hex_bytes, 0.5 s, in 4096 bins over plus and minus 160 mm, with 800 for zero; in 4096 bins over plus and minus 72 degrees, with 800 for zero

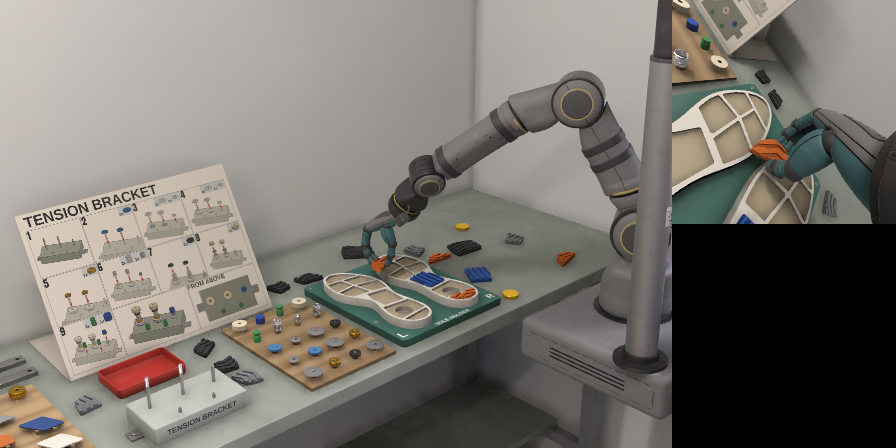R 61 780 1753, 2 100 -2, -81 3 58, 23, tips 12 21 104, 18 57 105, 3 56 104. Base. Camera 844, -1 37 93, 100 4 0

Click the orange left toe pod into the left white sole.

A55A08890802801ACEE6F800800800800800800800800800800800800
